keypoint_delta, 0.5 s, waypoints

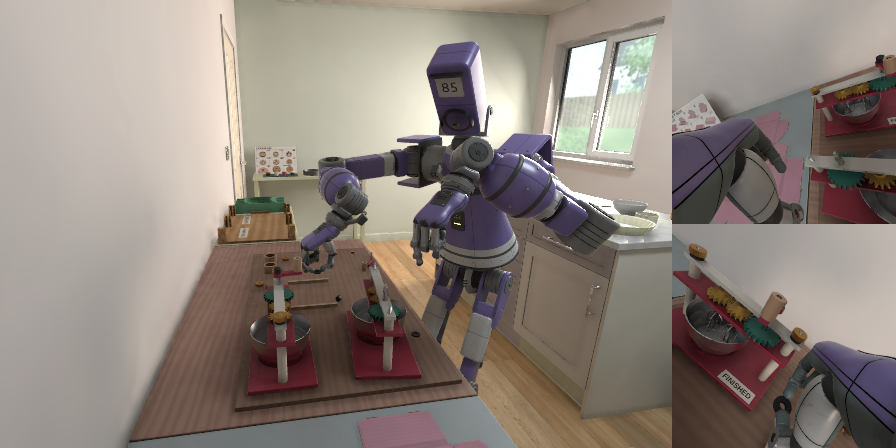R -52 401 920, 0 100 -1, -95 -1 -32, 8, tips 17 31 107, 18 62 108, 6 45 65, -10 42 57. L 190 270 707, 0 100 0, 75 0 66, 25, tips 15 -19 124, 15 -75 125, 6 -43 74, -10 -40 66. Base. Camera 542, 0 28 96, 100 0 0

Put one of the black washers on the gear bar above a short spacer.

R611448490490500502510500497t500503498i501496498m500500500r500499500 L500500500503499503496499497t500500500i500500500m500500500r500500500 B500500500
